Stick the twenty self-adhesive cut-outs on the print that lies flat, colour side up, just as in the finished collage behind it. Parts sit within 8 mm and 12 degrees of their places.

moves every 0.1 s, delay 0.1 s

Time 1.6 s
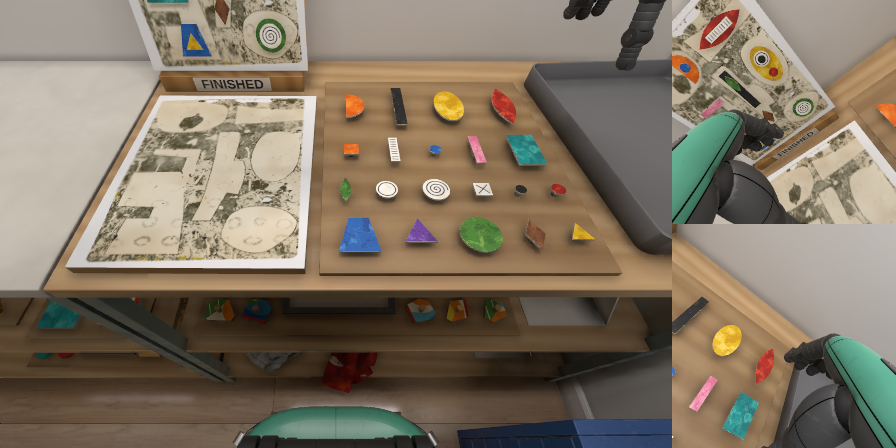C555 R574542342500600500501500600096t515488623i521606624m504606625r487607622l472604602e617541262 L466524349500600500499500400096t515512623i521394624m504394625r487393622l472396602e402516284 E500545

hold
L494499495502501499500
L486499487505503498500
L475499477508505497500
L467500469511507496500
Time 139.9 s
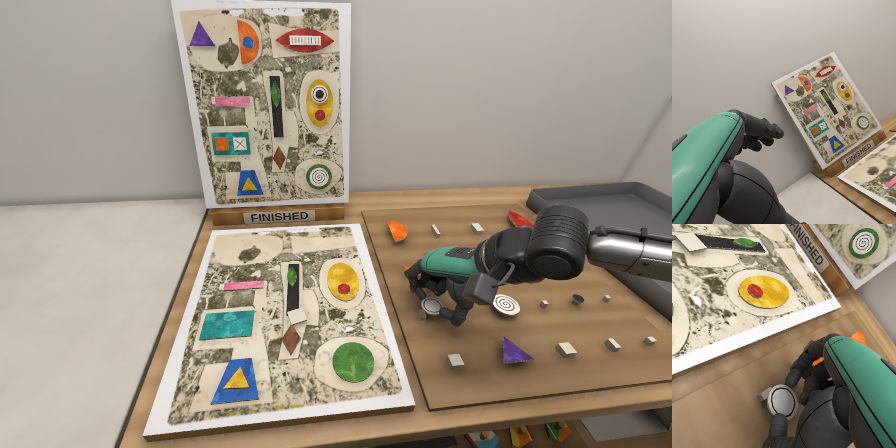C536 R539599333499600500440499580017t517524607i517568608m506544569r490541561l478540555e620535263 L400531282538574556485564425096t515512623i521394624m504394625r487393622l472396602e390553167 E491526

R452498527e464485547
R451500528e460487544
R453501526e458491539
R456504524501500500500
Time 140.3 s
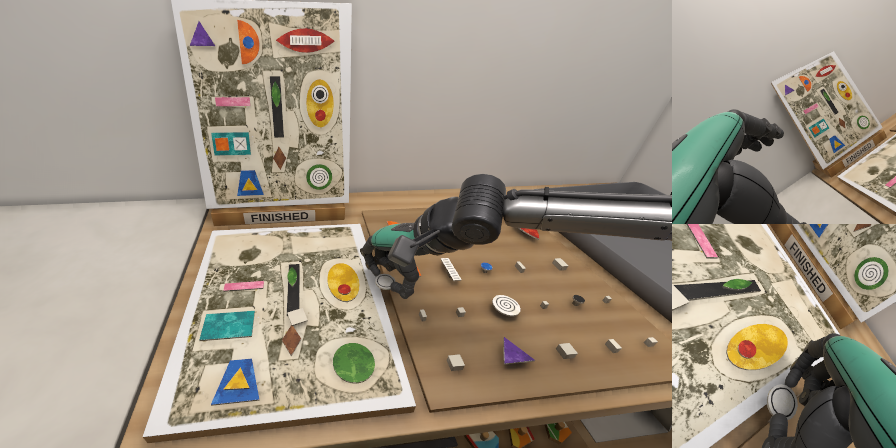C536 R523597342499600499440500580017t517524607i517568608m506544568r490541561l478540555e606529281 L400531282538574556485564425096t515512623i521394624m504394625r487393622l472396602e390553167 E491526

R466507519
R479513512
R490511507
R497506502
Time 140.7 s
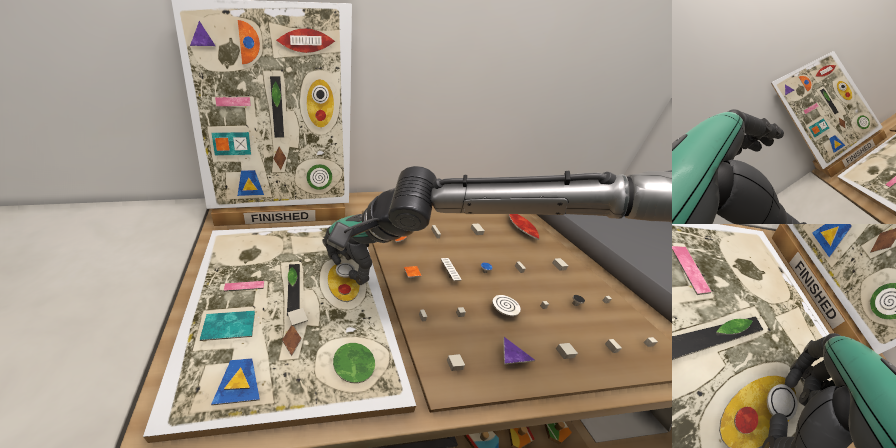C536 R506600351499600499440500580017t517524607i517568608m506544568r490541561l478540555e592530292 L400532282538574556485564425096t515512623i521394624m504394625r487393622l472396602e391553167 E491526

R500501500
hold
hold
R500501500
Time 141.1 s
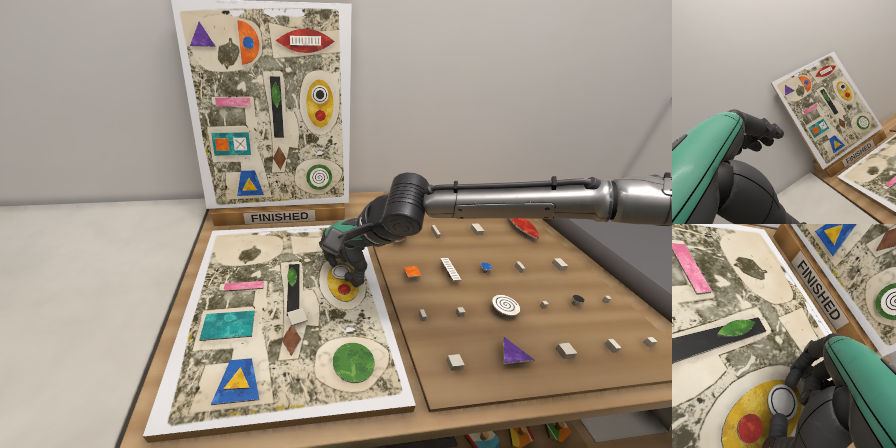C536 R504602352499600500440500580017t517524607i517568608m506544568r490541561l478540555e591530293 L400531282538574556485564425096t515512623i521394624m504394625r487393622l472396602e390553167 E491526

R501503500
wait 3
Ri501498499
Rt500501500i500500501
Rt500499500i500501500
Rt500498500i500502500
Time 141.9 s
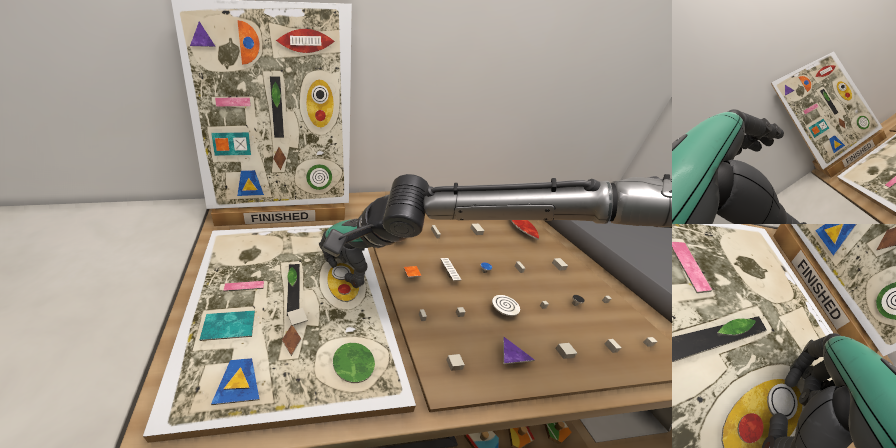C536 R505602352499600500440499580017t517524607i517568608m506544568r490541561l478540555e591531293 L400531282538574556485564425096t515512623i521394624m504394625r487393622l472396602e390553167 E491526

Rt499497500i499503500
Rt499496500i499504500
Rt500496500i499507500m500500502r500500502l500500502
Ri499507500m500499504l501499503
Rt500499500i499506500m500499504r500500502
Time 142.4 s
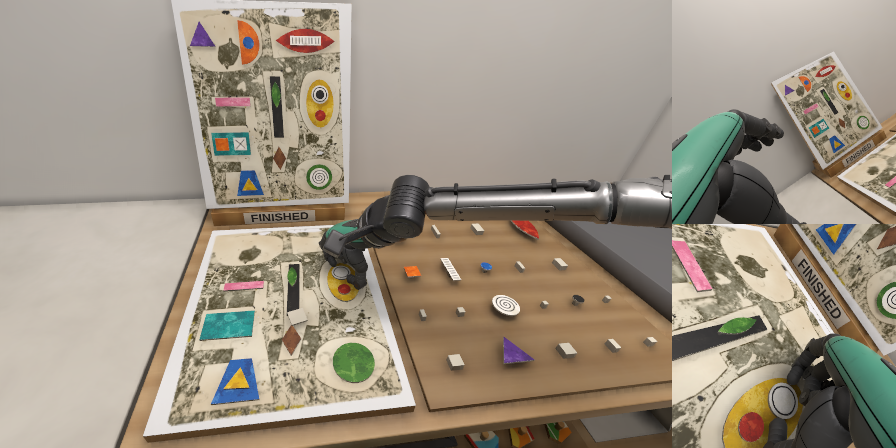C536 R505603352499600500440500580024t516520607i517572607m506544569r490541561l478540555e591531293 L400531282538574556485564425096t515512623i521394624m504394625r487393622l472396602e390553167 E491526

Rm500500503r500500502l501499502
R500499500i500500501m500500502r500500502l500500502
R500498500i500498500
R500494500i501497500r500499501
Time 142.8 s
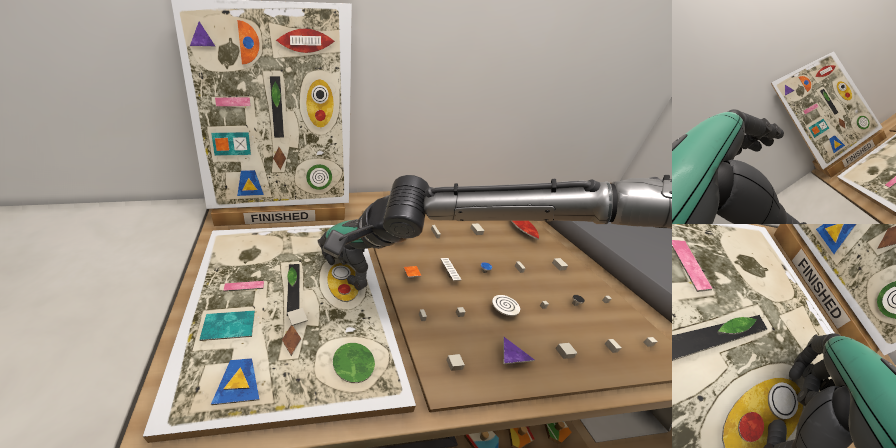C536 R505603352499600500440500580027t516519607i516578608m506543573r490541564l479539559e591531293 L400531282538574556485564425096t515512623i521394624m504394625r487393622l472396602e390553167 E491526

R500487500i500498500r500499501
R500480500i500499500
R500476500e502489497
R500480500e502490497
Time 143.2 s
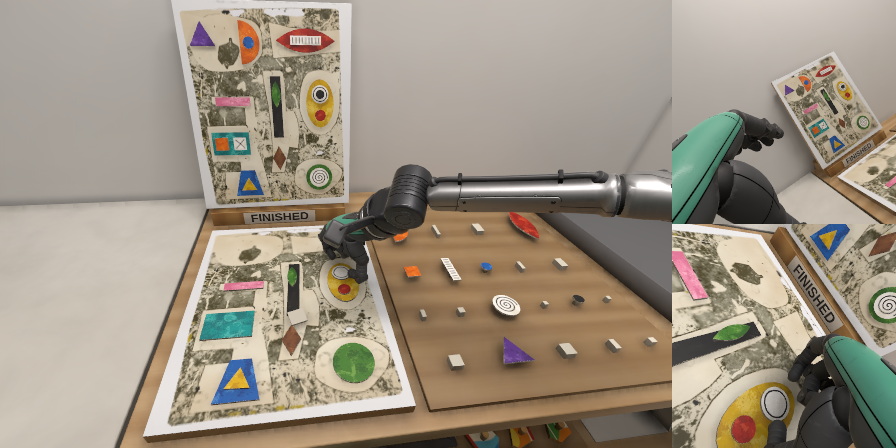C536 R505598352499600500440500580026t516519607i516575608m506543574r490540566l478539560e592529292 L400531282538574556485564425096t515512623i521394624m504394625r487393622l472396602e390553167 E491526

R500490499e500495499
hold
R500500500
hold
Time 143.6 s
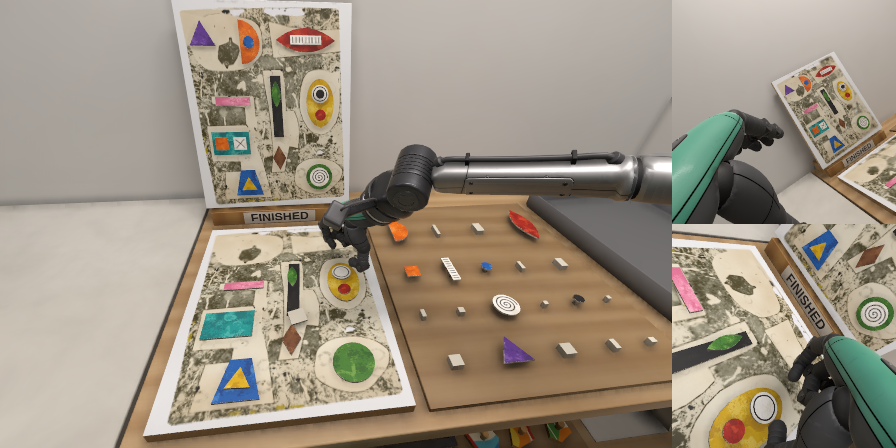C536 R505593352499600500440500580025t516519607i516575608m506543574r490540566l478539560e592526291 L400531282538574556485564425096t515512623i521394624m504394625r487393622l472396602e390553167 E491526

hold
hold
Rt509506503i500507503m500501506r500500502
Rt534523502i501532507m499510531r500500517l500499506
Rt548543492i503550501m497553551r496526548l496508530
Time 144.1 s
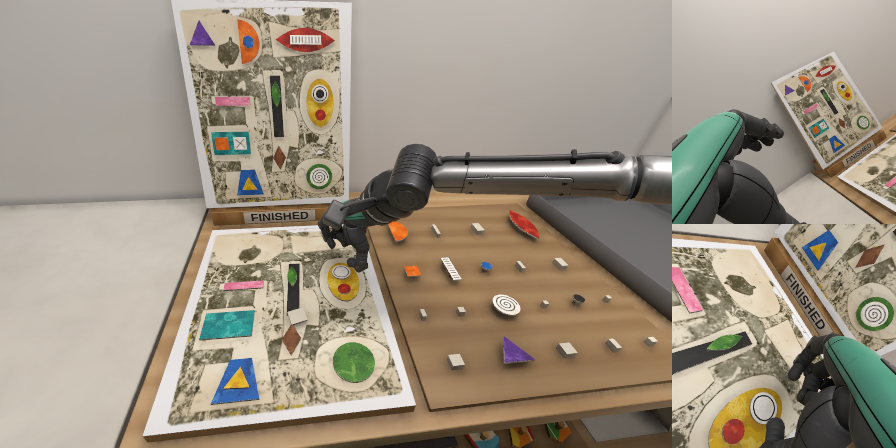C536 R505592352499600500440500580025t518520607i516577609m506543575r490540566l478539560e592526291 L400531282538574556485564425096t515512623i521394624m504394625r487393622l472396602e390553167 E491526

Rt541558476i508551489m498596529r493578546l487542543
Rt512560467i508532487m500596494r493597514l480577521
Rt490545472i507515490m501557476r497575483l483569497
Rt488523485i504506494m501511492r500524488l495537486
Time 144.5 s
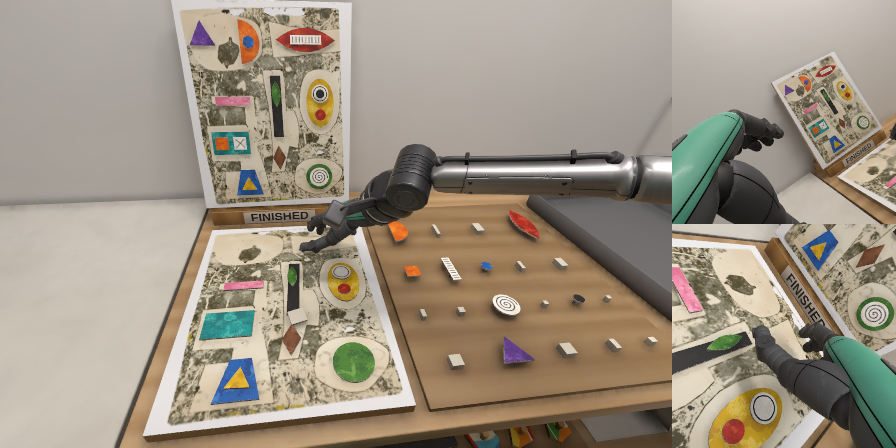C536 R505593352499600500440500580037t570588583i524638603m504643612r483625613l461597602e592526291 L400531282538574556485564425096t515512623i521394624m504394625r487393622l472396602e390553167 E491526

Rt493504499i498493507m500492506r500504497l500512491
Rt496485511i491463524m499455520r501479512l502498502
Rt488470514i490430527m500414500r504430509l506464514
Rt476459508i495426515m502411463r506408474l514428498
